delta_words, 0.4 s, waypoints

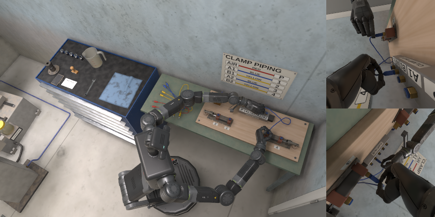R 444 1494 581, 86 6 51, -51 8 85, 0, tips 18 38 107, 19 52 108, 6 43 70, -10 41 62, -21 40 57. L 435 1504 741, 84 47 26, -38 18 91, 0, tips 18 -38 107, 19 -51 109, 7 -45 62, -10 -44 55, -22 -42 51. Base. Camera 1594, -15 87 46, 99 16 0

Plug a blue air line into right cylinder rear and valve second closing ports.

R up 2 tipaway 0 open 1t500507496i501494497m500500500r500500500l500500500 L up 3 tipaway 0 open 1t503479485i505521483m500499499r500500500l500500500 B500500500
